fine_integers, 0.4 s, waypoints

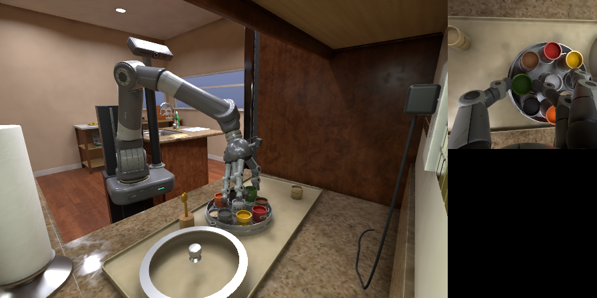R 601 258 73, 43 3 -90, 18 -98 5, 38, tips 0 -33 175, 30 100 174, 0 29 177, -30 106 172. Camera 1065 -210 371, -77 59 -24, 61 79 -1
60102,25758,7334,30419,2892,6895,3835,0,-3262,17522,3034,10018,17440,0,2903,17717,-3035,10576,17176

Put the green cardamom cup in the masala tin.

60140,25761,5917,30419,2897,6908,2421,0,-2412,17318,3034,9978,17460,0,1823,17446,-3034,10934,16914
